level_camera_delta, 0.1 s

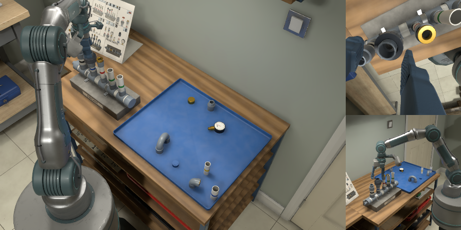R -352 967 1113, -1 100 0, 15 0 -99, 63. Base. Camera 1209, 1 78 63, 100 -1 0

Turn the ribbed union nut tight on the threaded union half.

R515500505500441499500 B500500500
